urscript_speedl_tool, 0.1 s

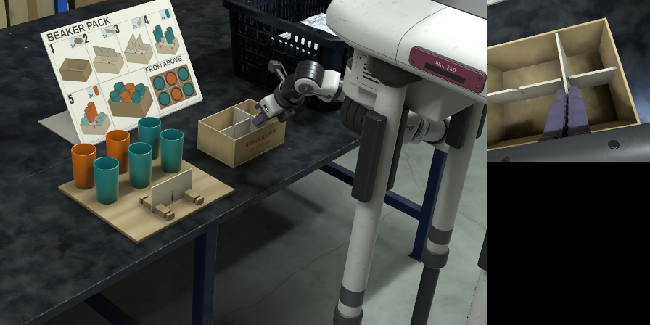R 100 987 1823, -46 77 44, 68 0 73, 2. Camera 1842, 3 52 85, 100 -6 0

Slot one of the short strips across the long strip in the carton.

speedl(in_tool([0.000, 0.000, 0.000, 0.00, 0.00, 0.00]), a=5)
rq_move(248)
